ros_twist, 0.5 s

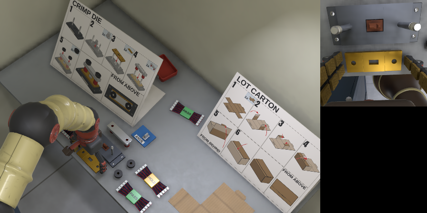R 560 -40 791, 0 0 -100, -49 -87 0, 114. Base. Camera -167 -394 2489, 51 9 -86, 27 -96 6

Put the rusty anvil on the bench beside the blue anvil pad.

twist: {linear: {x: 0.000, y: 0.001, z: 0.032}, angular: {x: 0.00, y: 0.00, z: 0.19}}
gripper: {position: 0.107}
cmd_vel: {linear: {x: 0.000, y: 0.000}, angular: {z: 0.000}}
